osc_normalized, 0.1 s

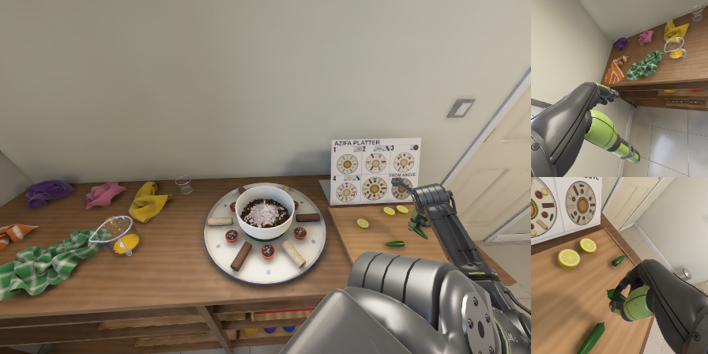R 47 -733 82, -1 -1 -100, -32 -95 1, 6, tips 15 32 125, 16 63 126, 7 44 66, -10 41 59, -22 41 54. L 290 439 469, 0 0 -100, -100 0 0, 96, tips 15 12 123, 21 -106 124, 4 -106 125, -13 -107 122, -28 -104 102. Base. Head -40 37. Camera 85 -56 614, 61 -51 -60, -64 -77 0

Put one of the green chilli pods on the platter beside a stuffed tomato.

[0.135, 0.062, 0.005, 0.007, -0.004, 0.066, 1.00, 0.000, 0.000, 0.000, 0.000, 0.000, 0.000, 0.000, 0.000, 0.000, 0.000, 0.000, 0.000, 0.000, 0.000, 0.000, 0.000, 0.000, 0.000, 0.000, 0.000, 0.000, -1.00, 0.000, 0.000, 0.000, 0.000, 0.000, 0.000, 0.000, 0.000, 0.000, 0.000, 0.000, 0.000, 0.000, 0.000, 0.000, 0.000, 0.000, 0.000, 0.000, 0.000]
